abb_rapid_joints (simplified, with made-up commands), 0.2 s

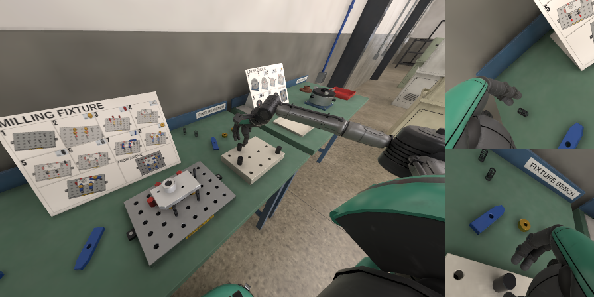R joints 67 74 -66 103 63 -57 33, 542 -353 87, -1 0 -100, 100 0 -1, 36, tips 15 21 124, 24 72 125, 6 72 125, -10 40 66, -21 39 60. L joints 109 111 -95 130 73 -67 32, 384 425 172, 1 -1 -100, -99 -17 0, 95, tips 15 8 124, 23 -102 125, 6 -102 126, -10 -40 66, -22 -40 59. Torso joints 274. Base. Head -26 35. Camera 119 -39 478, 67 -36 -65, -44 -90 4
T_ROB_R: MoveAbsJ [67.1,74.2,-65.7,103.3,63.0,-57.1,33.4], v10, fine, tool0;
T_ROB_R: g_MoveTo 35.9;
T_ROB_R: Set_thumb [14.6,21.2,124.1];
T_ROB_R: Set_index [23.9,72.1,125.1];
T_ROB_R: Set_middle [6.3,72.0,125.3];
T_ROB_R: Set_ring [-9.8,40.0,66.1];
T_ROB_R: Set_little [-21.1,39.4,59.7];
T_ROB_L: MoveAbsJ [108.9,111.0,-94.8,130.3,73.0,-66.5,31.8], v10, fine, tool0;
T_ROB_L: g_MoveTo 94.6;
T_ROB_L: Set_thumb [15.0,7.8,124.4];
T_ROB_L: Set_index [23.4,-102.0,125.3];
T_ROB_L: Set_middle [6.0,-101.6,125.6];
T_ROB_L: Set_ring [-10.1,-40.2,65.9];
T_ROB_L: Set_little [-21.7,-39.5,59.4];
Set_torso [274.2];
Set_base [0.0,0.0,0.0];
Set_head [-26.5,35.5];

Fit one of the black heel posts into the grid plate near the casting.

T_ROB_R: MoveAbsJ [68.0,74.0,-68.3,102.8,62.6,-55.3,33.8], v60, fine, tool0;
T_ROB_R: g_MoveTo 29.3;
T_ROB_R: Set_thumb [14.6,25.2,124.1];
T_ROB_R: Set_index [23.9,68.2,125.1];
T_ROB_R: Set_middle [6.3,67.6,125.3];
T_ROB_R: Set_ring [-9.8,39.9,66.1];
T_ROB_R: Set_little [-20.8,39.5,59.4];
T_ROB_L: MoveAbsJ [109.0,111.1,-94.6,130.3,73.1,-66.7,31.7], v10, fine, tool0;
T_ROB_L: Set_thumb [15.2,7.2,124.9];
T_ROB_L: Set_index [23.4,-101.9,125.3];
T_ROB_L: Set_middle [5.9,-101.8,125.5];
T_ROB_L: Set_ring [-10.1,-40.2,65.4];
T_ROB_L: Set_little [-21.3,-39.6,59.1];
Set_torso [273.0];
